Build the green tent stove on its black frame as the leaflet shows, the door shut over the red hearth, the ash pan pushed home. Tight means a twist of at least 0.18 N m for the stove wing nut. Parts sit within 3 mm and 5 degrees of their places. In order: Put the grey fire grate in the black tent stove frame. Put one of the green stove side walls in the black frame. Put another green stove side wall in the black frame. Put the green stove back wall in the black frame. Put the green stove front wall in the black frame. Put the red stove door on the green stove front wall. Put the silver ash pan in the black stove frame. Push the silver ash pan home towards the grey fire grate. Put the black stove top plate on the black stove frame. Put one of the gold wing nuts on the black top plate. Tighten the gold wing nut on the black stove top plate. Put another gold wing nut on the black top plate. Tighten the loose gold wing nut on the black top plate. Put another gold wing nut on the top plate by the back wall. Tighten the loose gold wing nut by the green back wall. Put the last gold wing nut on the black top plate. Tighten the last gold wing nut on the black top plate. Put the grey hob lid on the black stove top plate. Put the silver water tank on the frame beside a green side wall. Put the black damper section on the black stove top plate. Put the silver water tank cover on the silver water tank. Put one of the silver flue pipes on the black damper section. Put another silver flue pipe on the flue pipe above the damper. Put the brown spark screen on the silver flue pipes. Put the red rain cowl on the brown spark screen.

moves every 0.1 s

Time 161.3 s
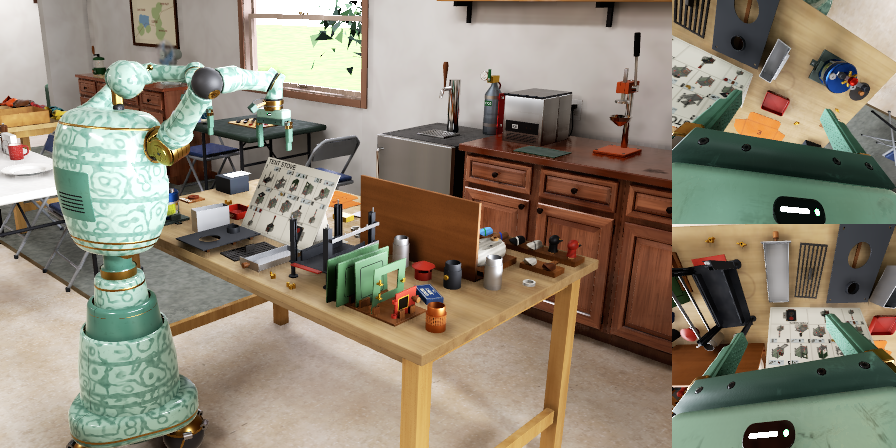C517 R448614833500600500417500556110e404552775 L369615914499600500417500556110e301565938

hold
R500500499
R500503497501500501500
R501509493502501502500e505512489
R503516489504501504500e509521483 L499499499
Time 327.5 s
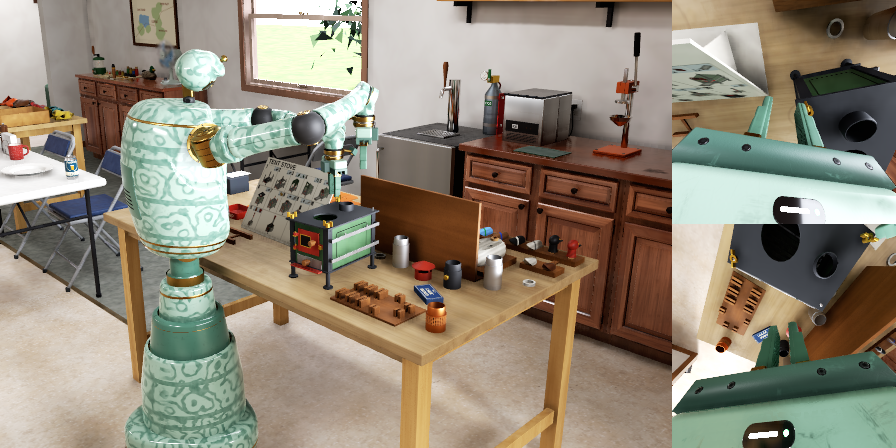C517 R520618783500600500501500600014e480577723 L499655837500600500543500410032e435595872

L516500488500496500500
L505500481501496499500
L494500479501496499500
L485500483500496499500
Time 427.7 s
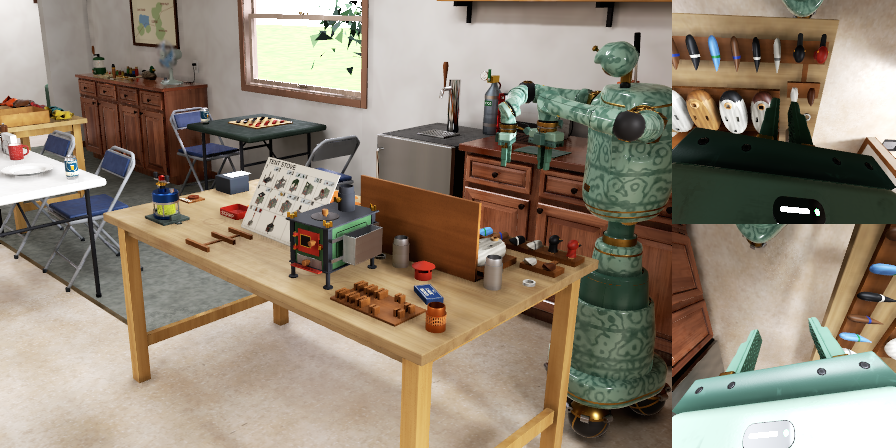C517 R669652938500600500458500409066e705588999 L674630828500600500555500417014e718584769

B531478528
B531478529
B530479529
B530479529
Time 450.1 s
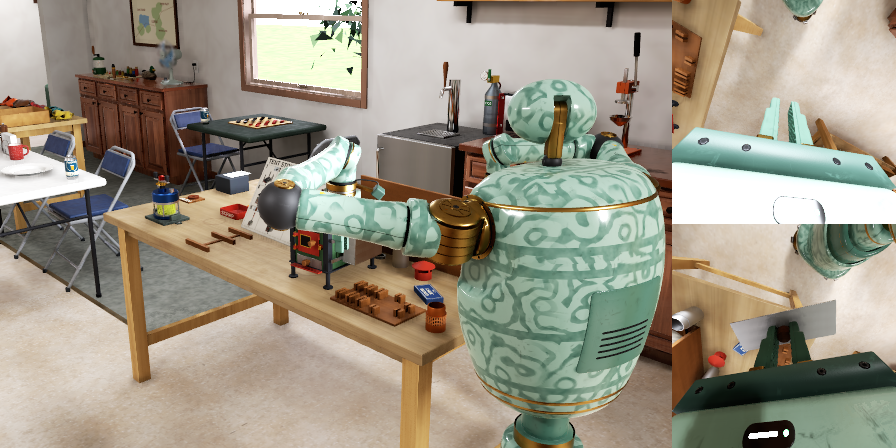C517 R599638674500600500474500403017e670586691 L501630630500600500454500411014e472584564

B499512497
B499510498
B499508498
B500506498
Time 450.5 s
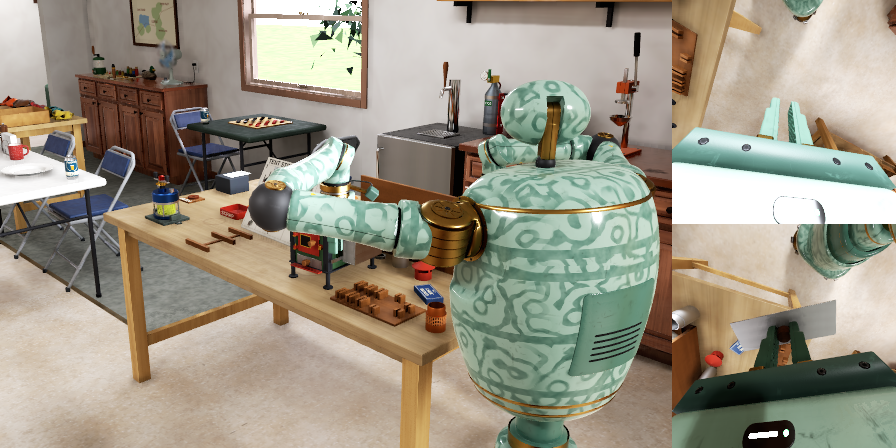C517 R596638672500600500474500404017e667586688 L498630629500600500453500412014e468584562

B500504499
hold
hold
hold
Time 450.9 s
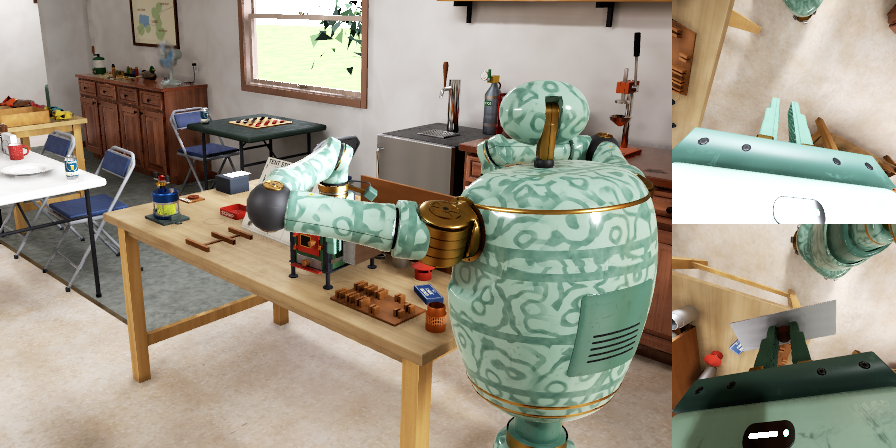C517 R595638672500600500474500404017e667586687 L497630628500600500453500412014e467584562

hold
hold
hold
B502504498
B504511494
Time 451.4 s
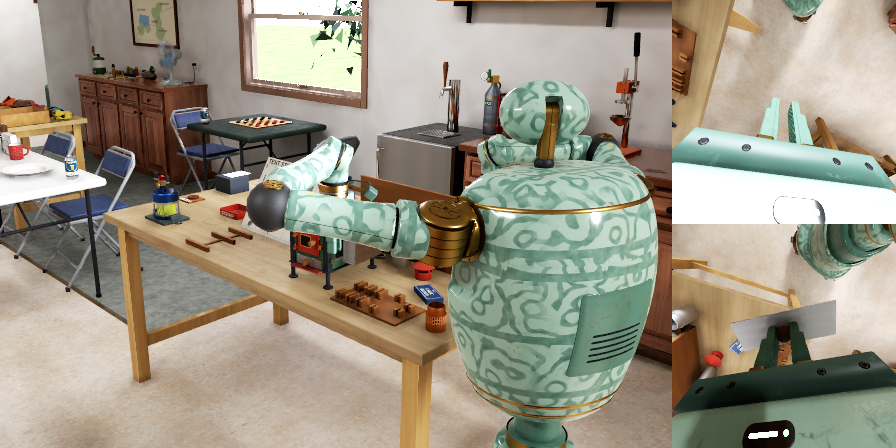C517 R595638672500600500473500404017e666586687 L497630629500600500453500412014e467584562

B507520489
B511527485
B514535482
B517542478
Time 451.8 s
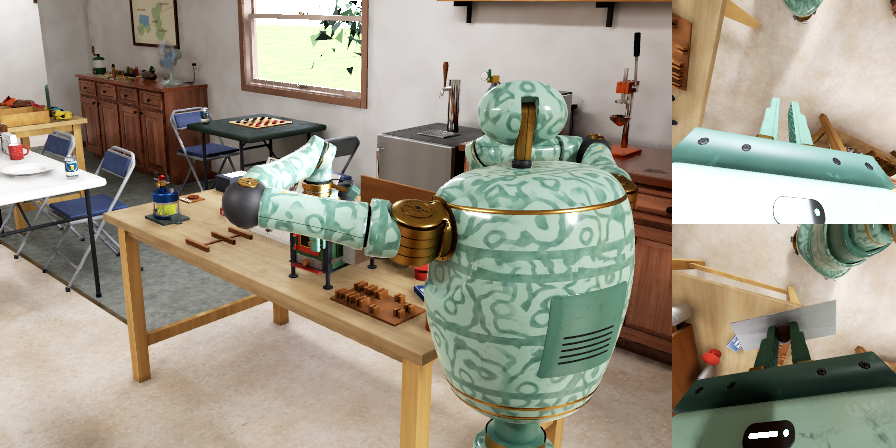C517 R586638671500600500469500405017e660586683 L486630632500600500449500414014e455584567

B519548474
B522552471
B524557469
B525561467
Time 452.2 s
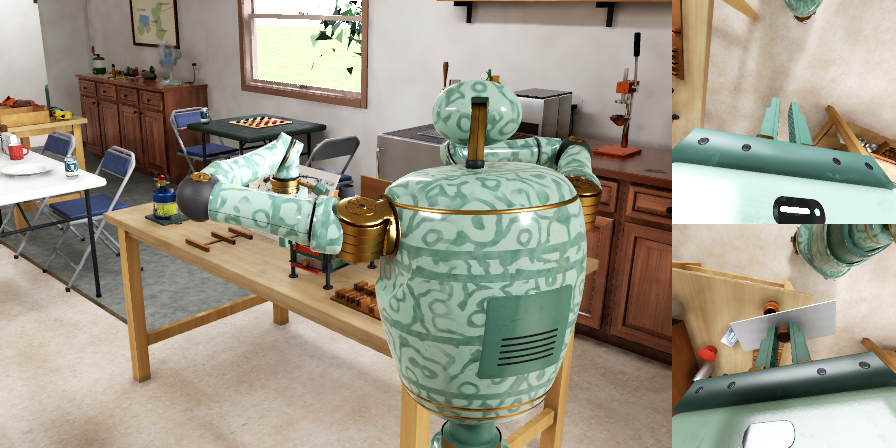C517 R570638670500600500461500408017e645586677 L467630641500600500442500419014e432584577

B526564466
B528566465
B528567464
B528567464
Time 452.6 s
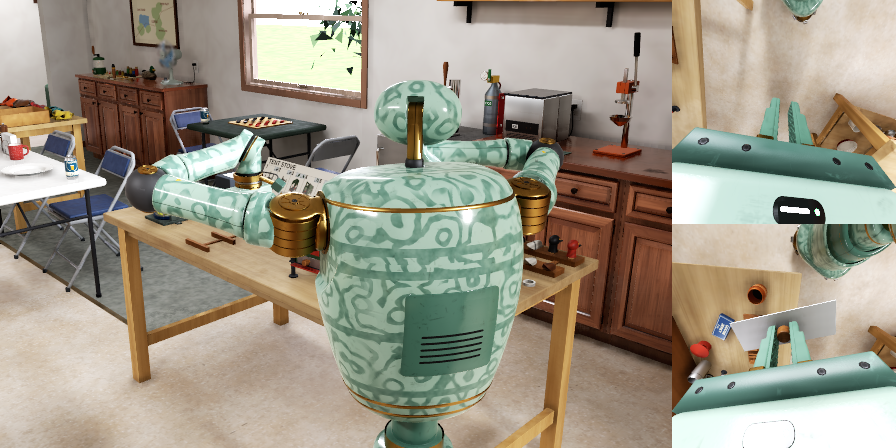C517 R550638672500600500451500413017e626586670 L444630653500600500433500425014e403584593

B527566464
B526563466
B525560468
B523555471
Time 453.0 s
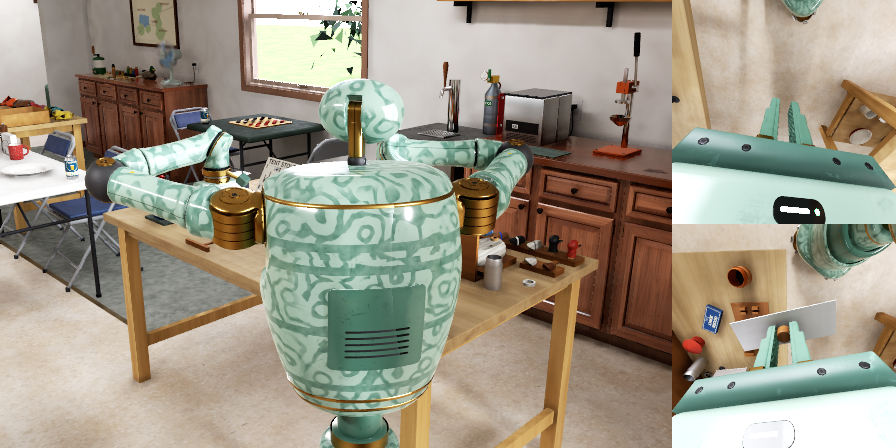C517 R531638675500600500443500418017e606586666 L424630667500600500426500432014e377584612

B521551473
B519545475
B515538479
B513532483
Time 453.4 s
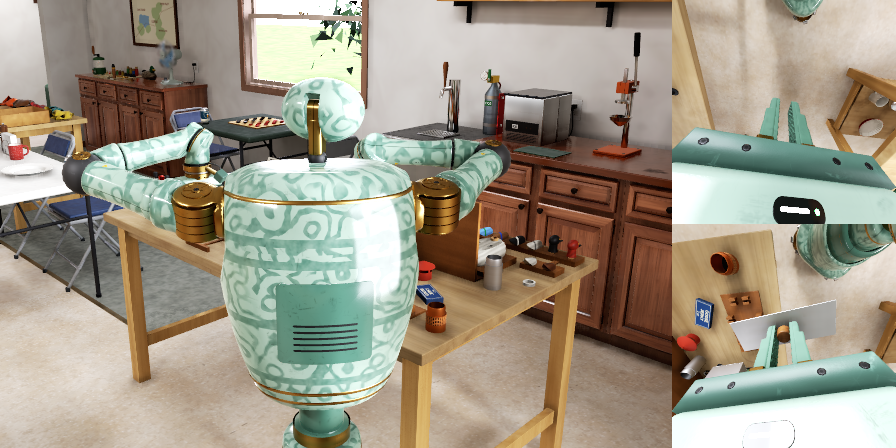C517 R519638678500600500437500422017e592586664 L412630677500600500422500438014e360584627

B509524487
B506516492
B503508496
hold
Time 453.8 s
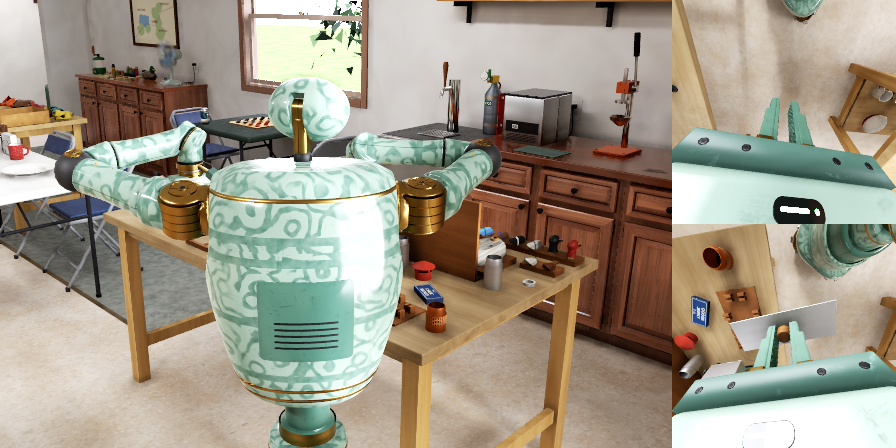C517 R515638679500600500436500423017e587586663 L408630681500600500421500439014e353584633

hold
hold
hold
hold
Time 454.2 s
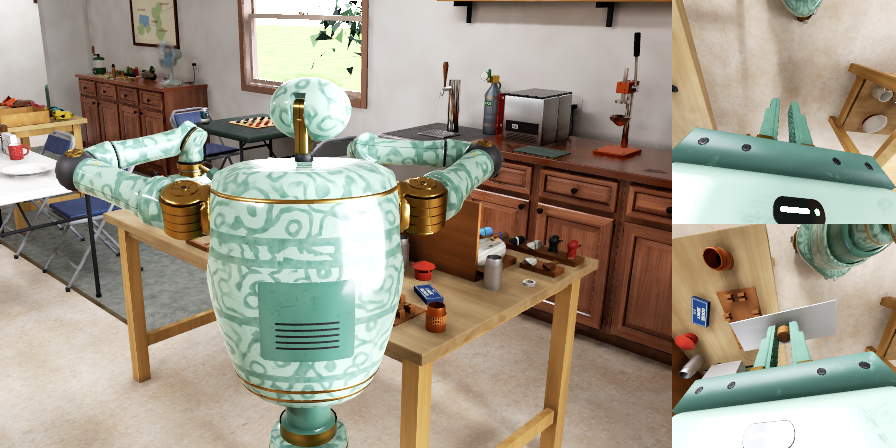C517 R515638679500600500436500423017e587586663 L408630681500600500421500439014e354584633

hold
B502501499
B504502497
B506503496
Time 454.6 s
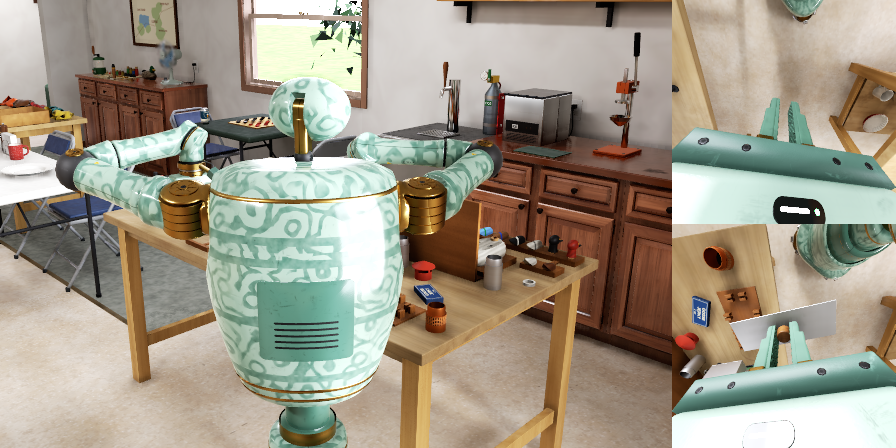C517 R516638680500600500435500424017e587586664 L408630682500600500420500440014e353584634

B507504495
B509505494
B511506493
B513506492
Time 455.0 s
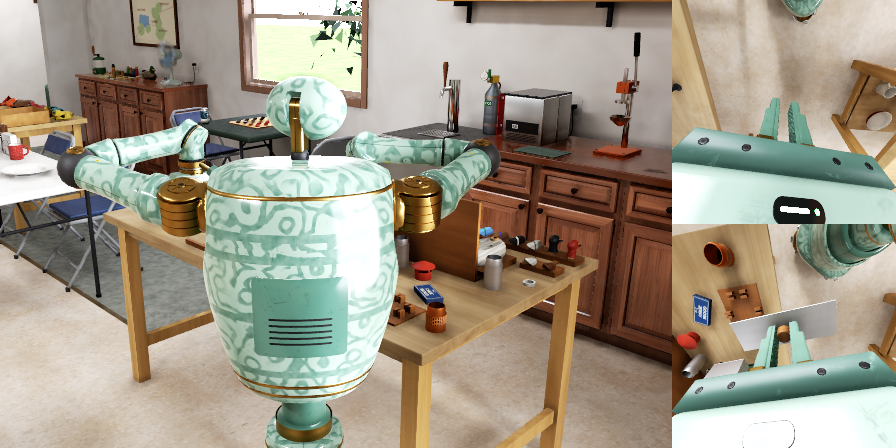C517 R515638683500600500434500425017e586586666 L408630687500600500419500441014e352584640

B514507491
B516508490
B518509489
B519510488
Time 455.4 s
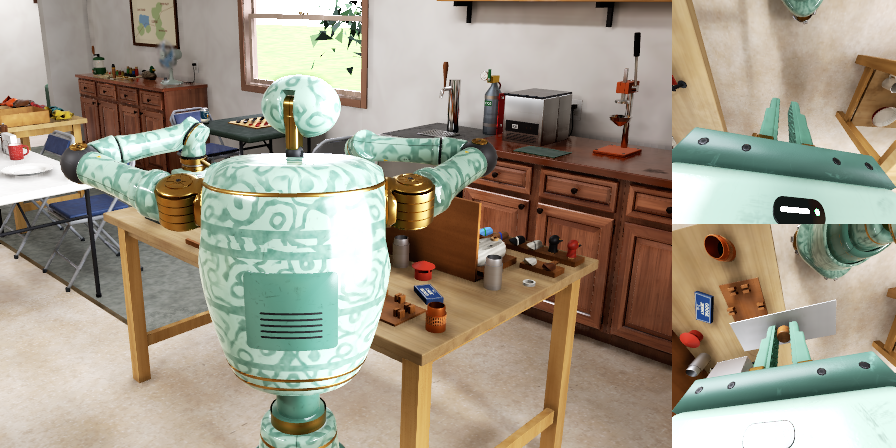C517 R514638689500600500432500427017e585586669 L407630697500600500417500444014e350584650

B520510487
B522511486
B523512485
B524512484
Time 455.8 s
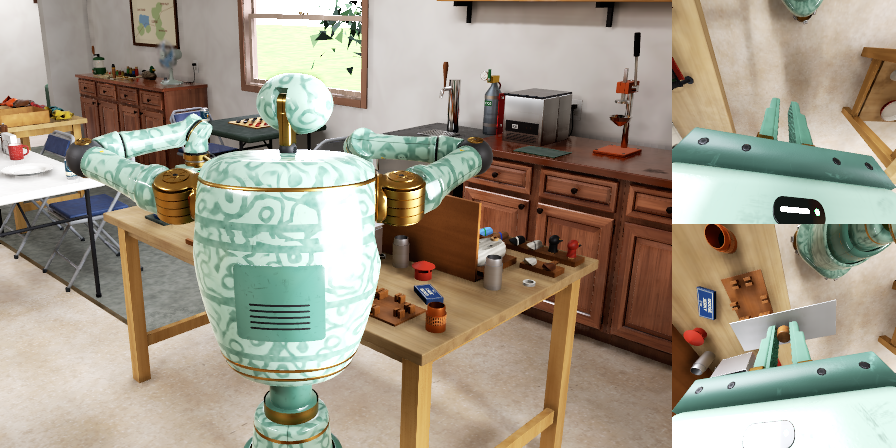C517 R513638697500600500429500430017e583586674 L407630709500600500415500447014e348584664

B525513484
B527513484
B528514483
B529514482
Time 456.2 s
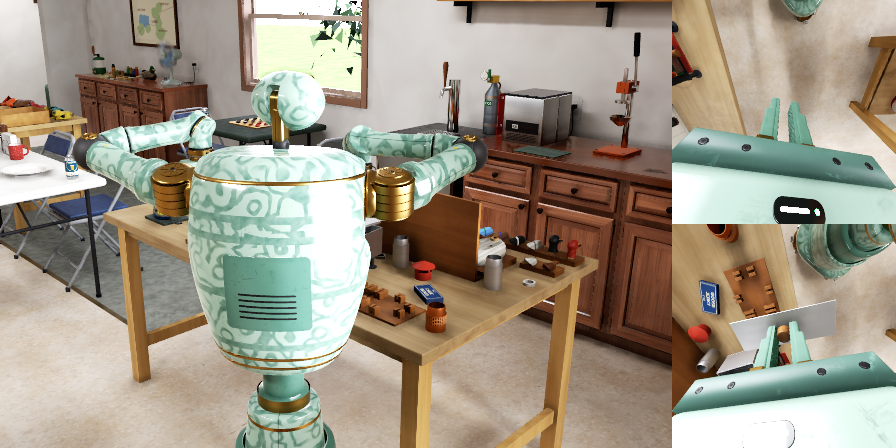C517 R513638707500600500425500434017e581586680 L407630724500600500413500451014e346584682

B528514481
B529515481
B530516481
B531515481
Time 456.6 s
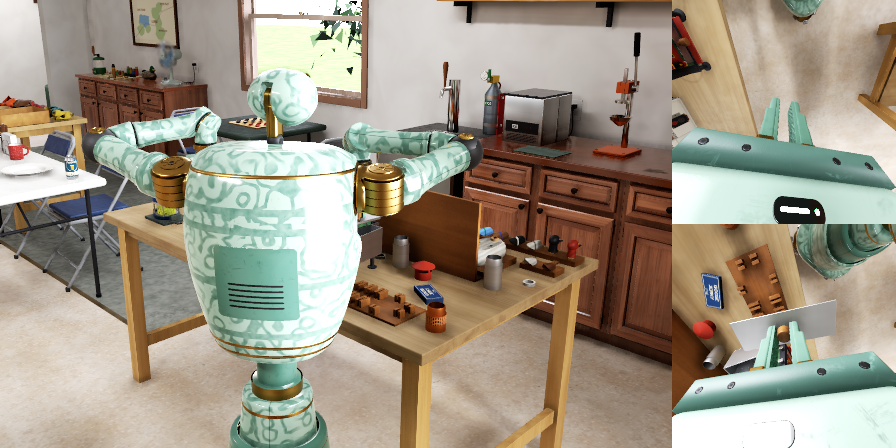C517 R513638717500600500422500438017e580586686 L408630740500600500410500456014e345584702

B531515480
B532516480
B532516479
B532516480
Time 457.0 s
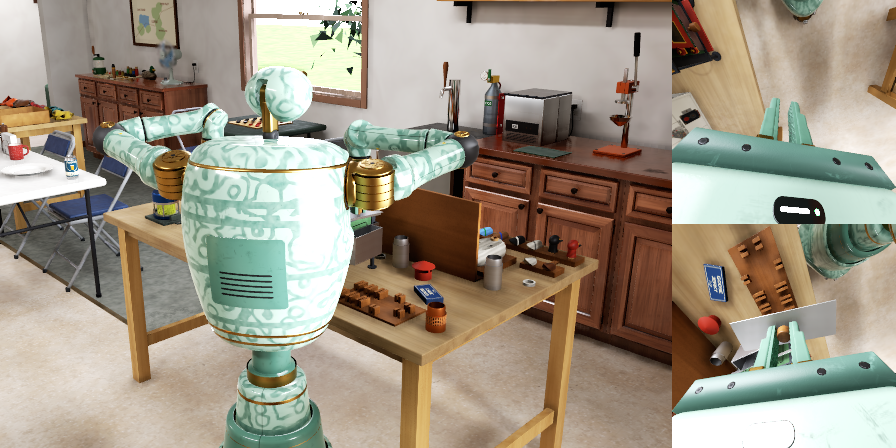C517 R514638728500600500418500443017e579586693 L411630758500600500408500462014e345584723

B531515480
B531515480
B530515480
B530516481
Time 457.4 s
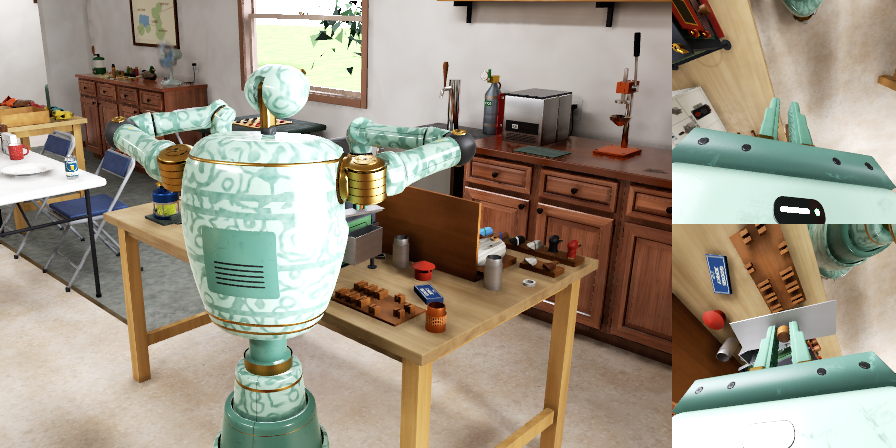C517 R515638739500600500415500448017e578586700 L414630774500600500405500467014e347584744

B530515481
B529515482
B528514482
B528514482
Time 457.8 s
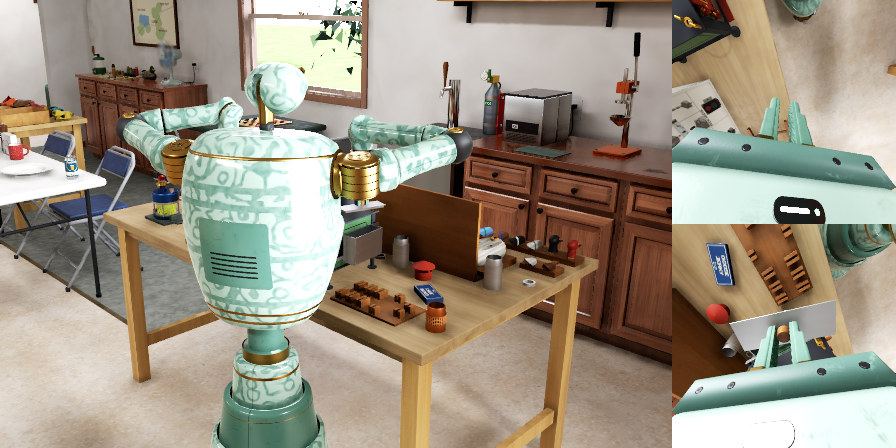C517 R517638749500600500412500452017e577586707 L418630790500600500404500473014e349584763

B527513483
B526513484
B525513484
B524512485
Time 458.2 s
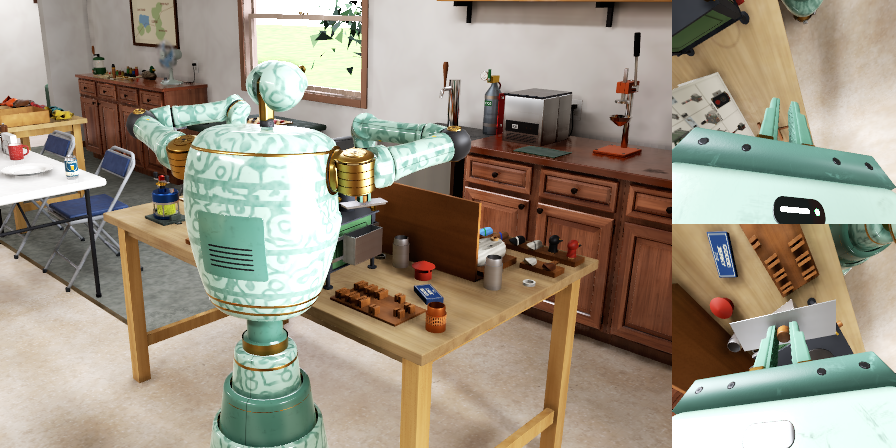C517 R519638758500600500410500457017e577586713 L422630804500600500403500477014e352584780

B522511486
B521510487
B519510487
B518509488
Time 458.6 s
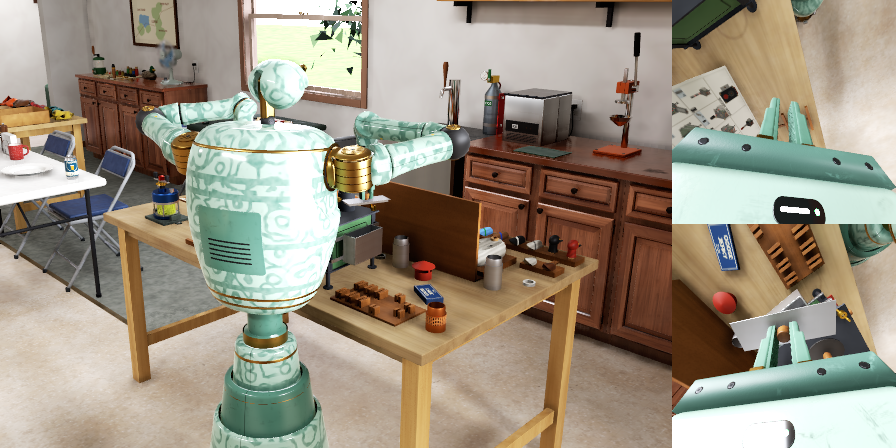C517 R521638765500600500408500460017e578586718 L426630814500600500402500481014e355584794

B516508490
B515508491
B513507492
B511506493
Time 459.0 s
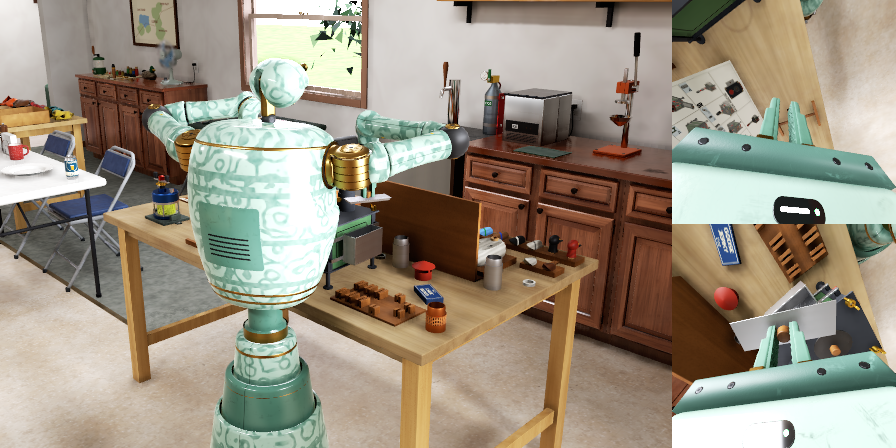C517 R522638770500600500407500463017e578586722 L428630822500600500401500484014e357584804

B510505494
B508504494
B506503496
B504502497
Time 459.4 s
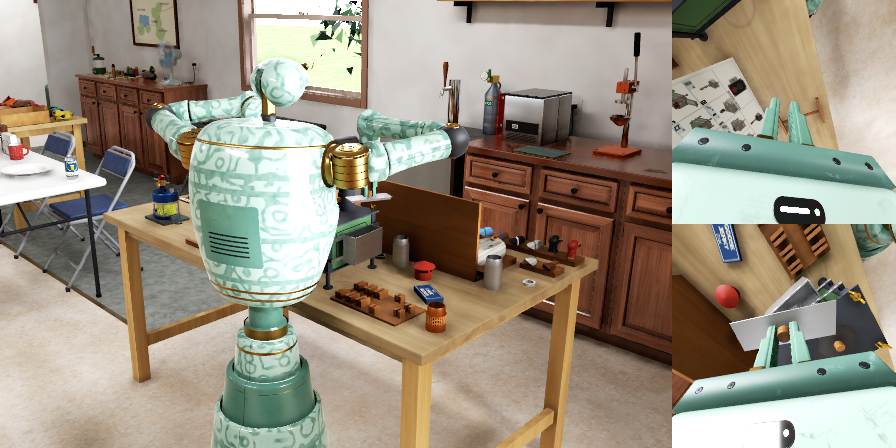C517 R523638772500600500407500464017e578586724 L430630825500600500401500485014e359584809

hold
hold
hold
R499505499500496500500
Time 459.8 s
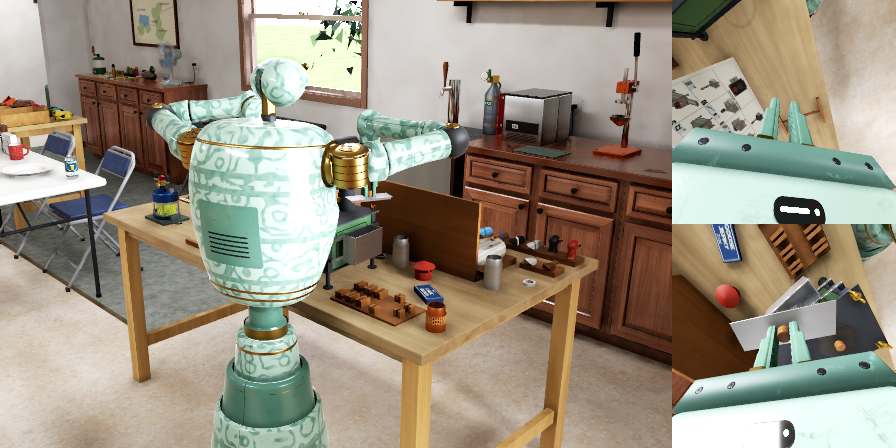C517 R524638772500600500407500464017e578586724 L430630826500600500401500485014e359584810

R499512500500491500500
R498522501500485500500
R497530501500480500500
R497534501500477500500
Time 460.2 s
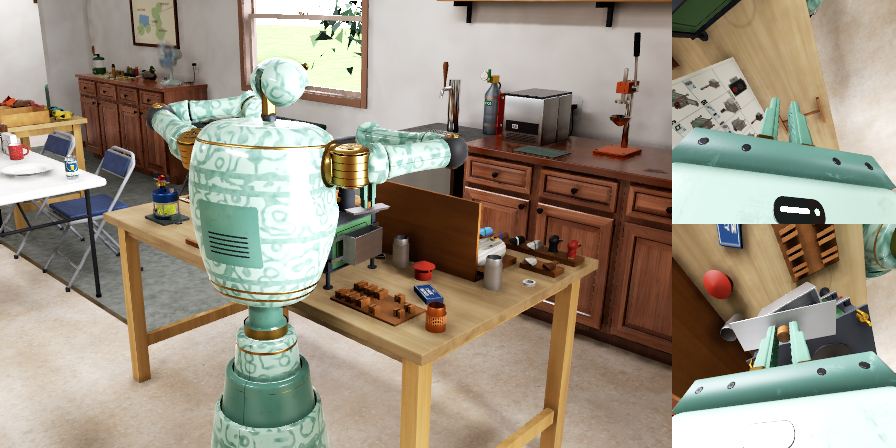C517 R522649773500600500418500442017e578593725 L430630826500600500401500485014e359584810

R498532501500478500500
R498525500500483500500
R498517500501488500500
R499507500501494500500
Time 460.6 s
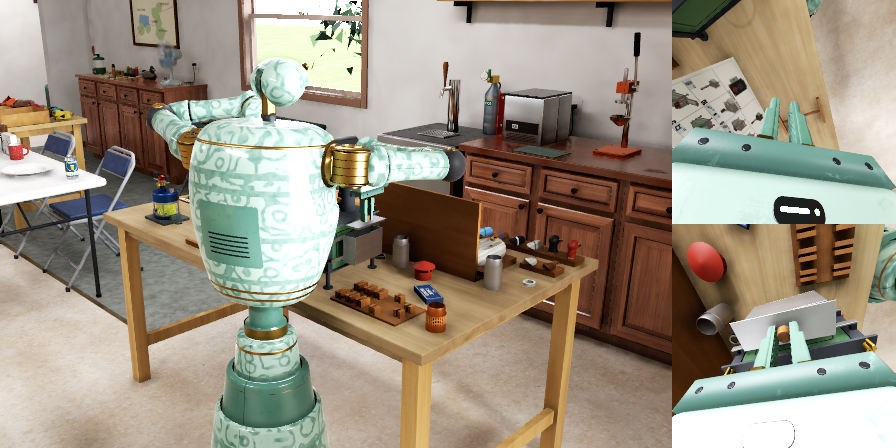C517 R522659773500600500434500425017e578603726 L430630826500600500401500485014e359584810

hold
hold
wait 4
R497504501500499500500
R495508503
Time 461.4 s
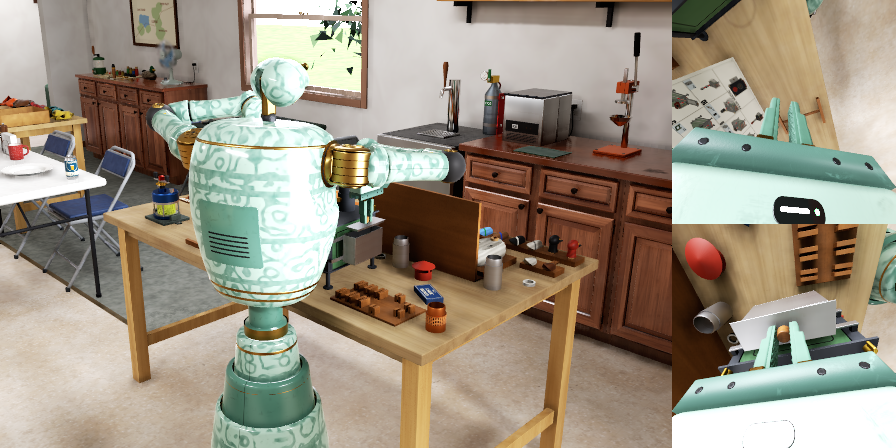C517 R521660774500600500435500424017e577604726 L430630826500600500401500485014e359584810

R494509504501499500500
R494509504501499500500
R496508502
R499507500
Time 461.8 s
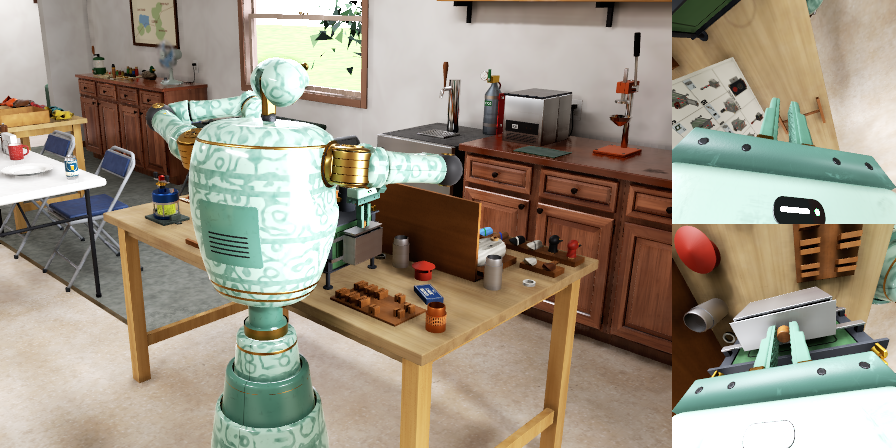C517 R519664775500600501435501424017e576607728 L430630826500600500401500485014e359584810

R500506499
R500506499
hold
R500501500
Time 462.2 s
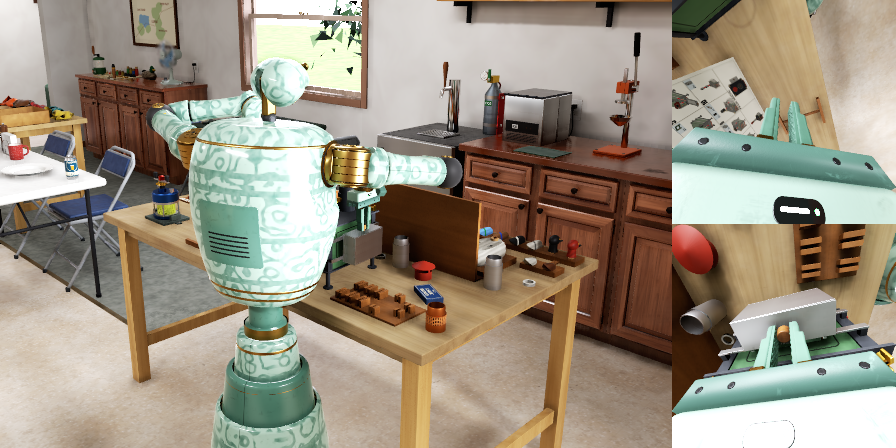C517 R519666775500600501435500424017e576609728 L430630826500600500401500485014e359584810

R500500500
hold
hold
R500500499500500499519
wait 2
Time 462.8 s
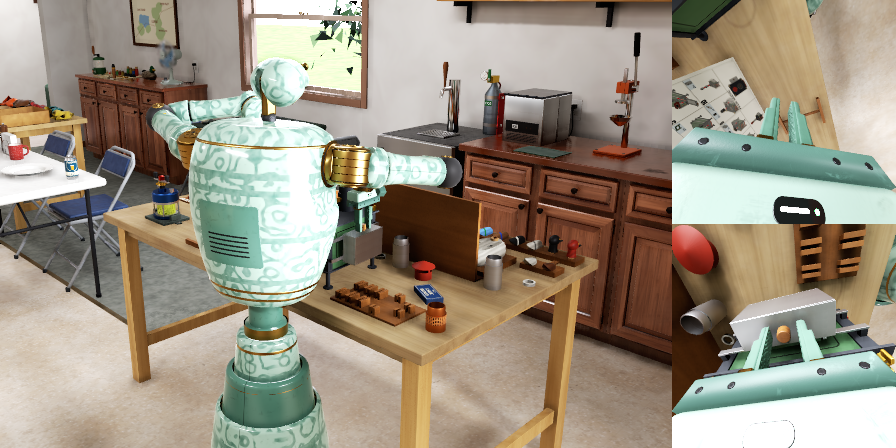C517 R519666775500600501435501424036e576609728 L430630826500600500401500485014e359584810

hold
R500495500
R500488500
R500480500
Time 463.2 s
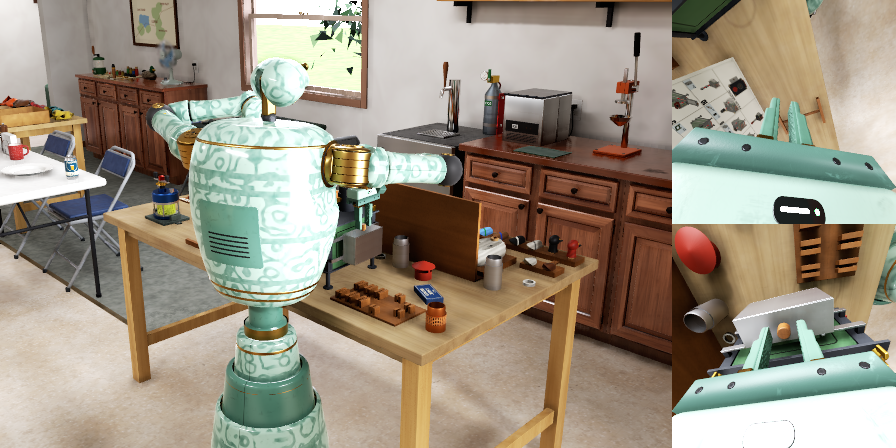C517 R519663775500600501435501424036e576607728 L430630826500600500401500485014e359584810

R501474499e502487500
R507478496500501501500e506490492
R516491492501503502500
R528502488503505503500
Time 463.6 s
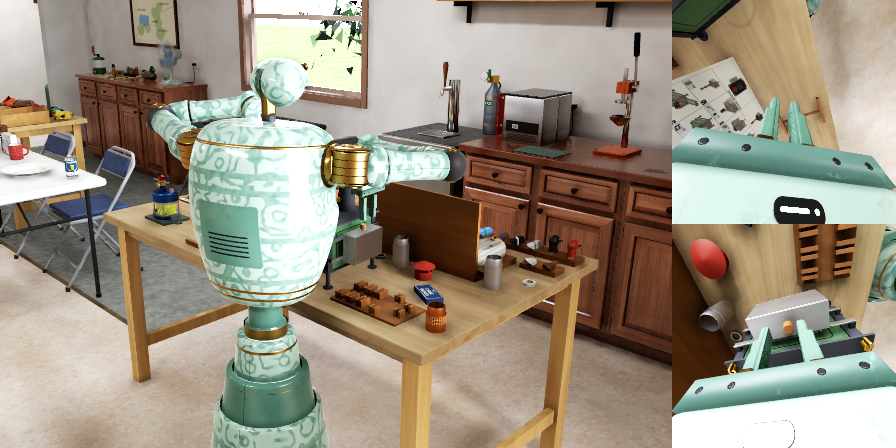C517 R524657773498600502433501425036e578603724 L430630826500600500401500485014e359584810

R539509483503507504500
R547513479504509505500
R552515479505510504500
R554515480505510504500
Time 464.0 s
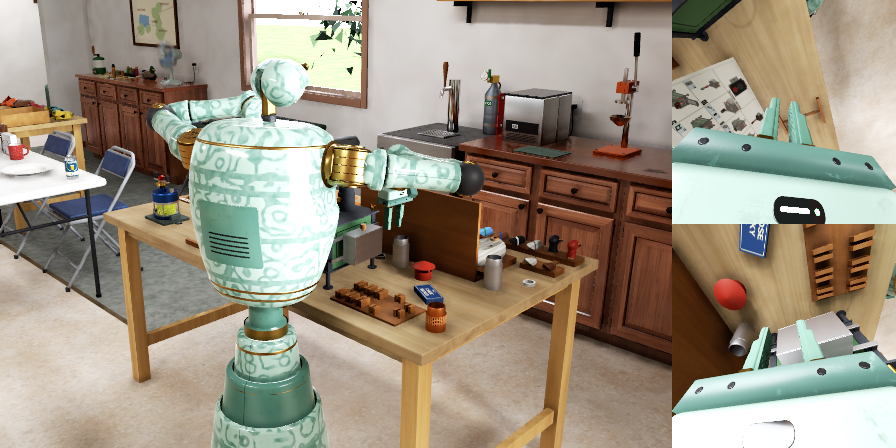C517 R544662765493599510424501435036e585606700 L430630826500600500401500485014e359584810

R556515482505510504500
R557514485505510504500
R557514487505510504500
R558515489506510503500
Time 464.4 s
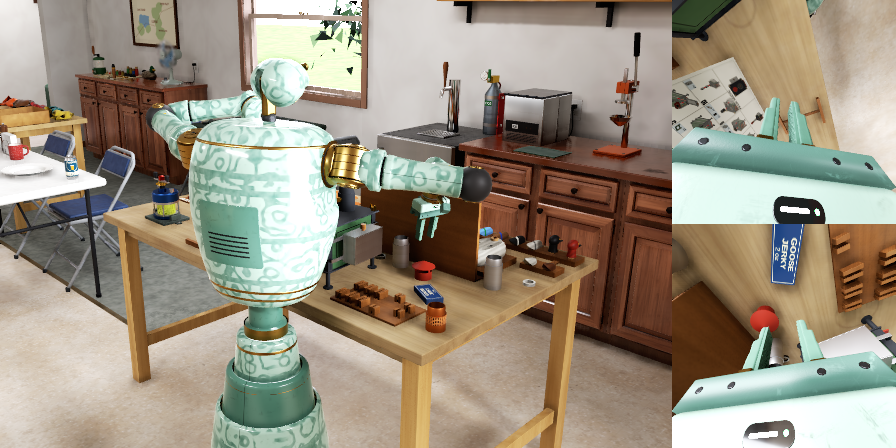C517 R569669759488598518415499447036e585605679 L430630826500600500401500485014e359584810

R558515491506510503500
R558514494506510503500
R560514496507510503500
R559514499507510502500
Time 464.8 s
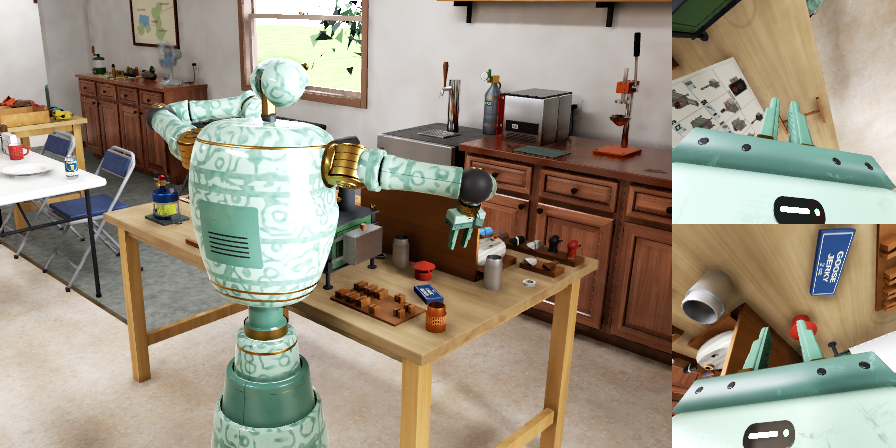C517 R594675756487595529409500460036e584604672 L430630826500600500401500485014e359584810

R559514500507510502500
R556513502506509502500
R551512504506509501500
R541510504505507501500
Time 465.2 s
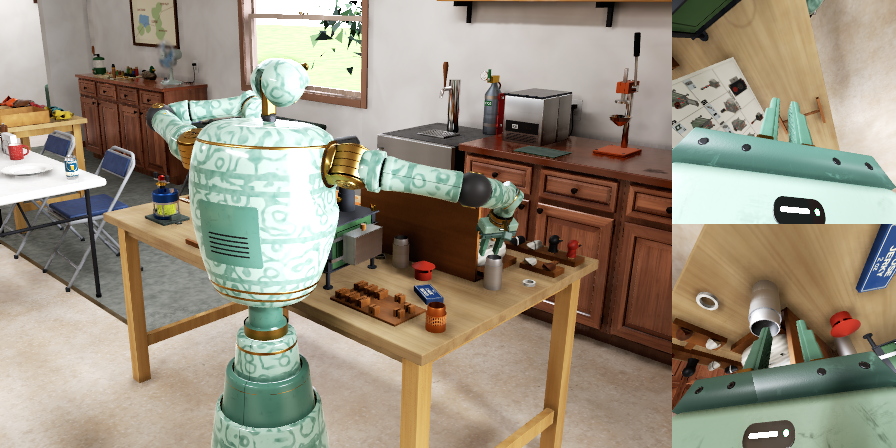C517 R617681757489592539404500472036e584608677 L430630826500600500401500485014e359584810

R528507503503505501500
R515503503502503500500
hold
R500500501
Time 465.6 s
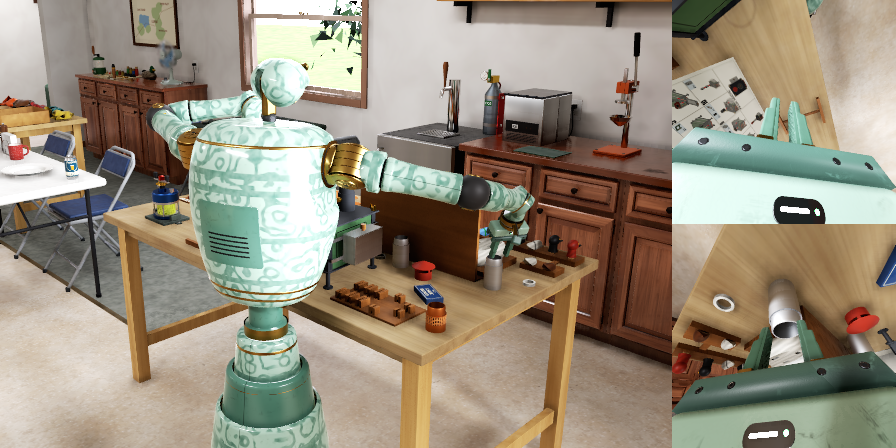C517 R623682757490590541403500476036e584611681 L430630826500600500401500485014e359584810

hold
hold
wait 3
R499499500500500500540
hold
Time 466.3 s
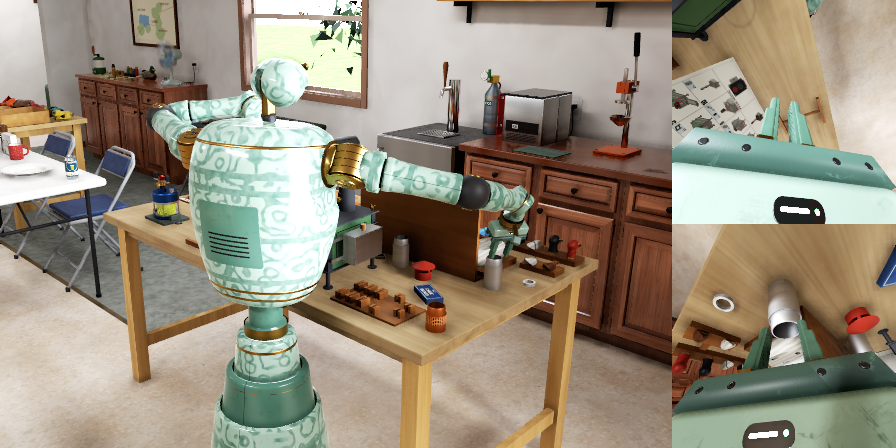C517 R623682758490591541403500476050e584611681 L430630826500600500401500485014e359584810

R500500500
hold
R499503501
R499508503
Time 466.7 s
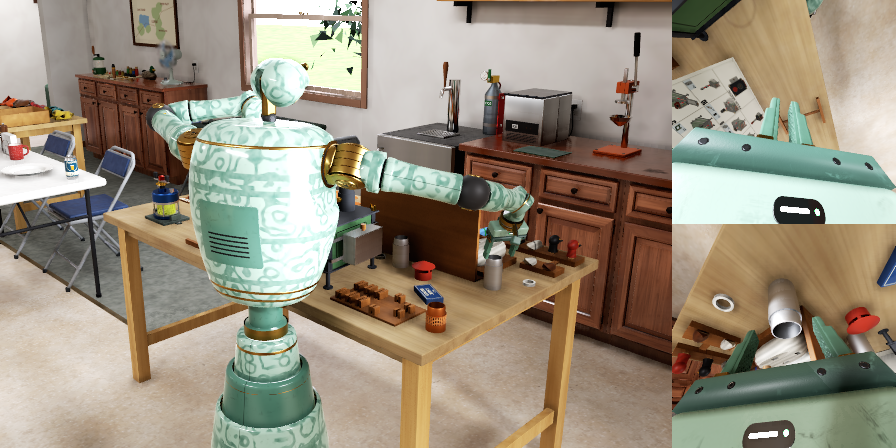C517 R623683758490591541403500476076e584611681 L430630826500600500401500485014e359584810

R498515506
R496521510e499508514
R496523511
R497520510
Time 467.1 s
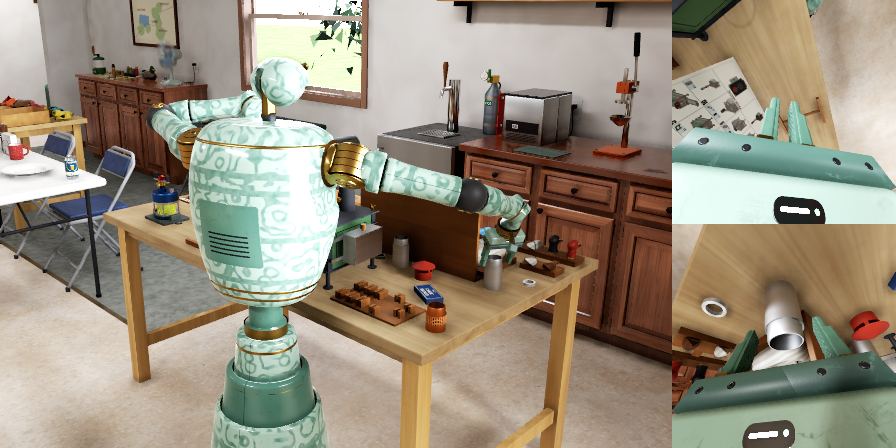C517 R622691762489591541403500475076e584614687 L430630826500600500401500485014e359584810

R498517506
R498513506
R499509504
R499504502
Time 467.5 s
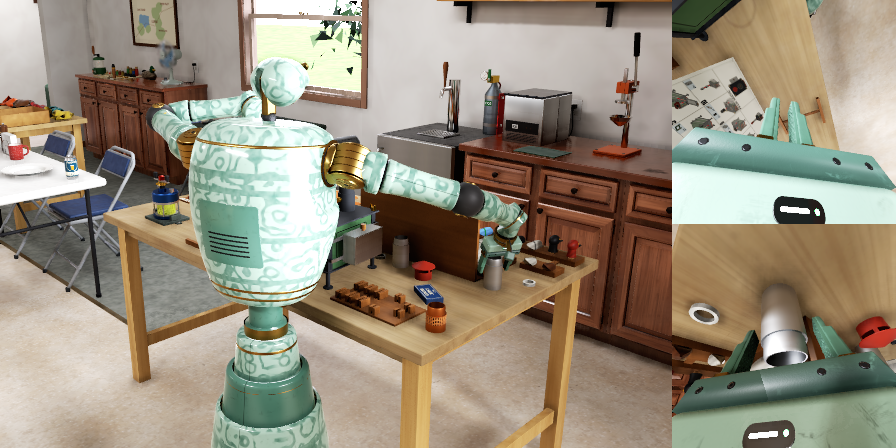C517 R621697764489591541403500475076e583618691 L430630826500600500401500485014e359584810

hold
hold
R500499499499500500460
R500499500499500500460
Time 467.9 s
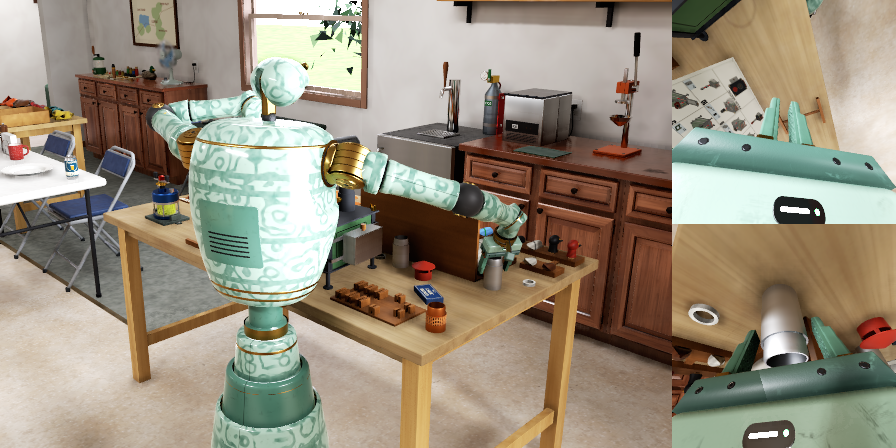C517 R621697764490591541403500476058e583618691 L430630826500600500401500485014e359584810

R500500500500500500460
R499500500500500500490
R499500499500500500490
R500500500500500500490
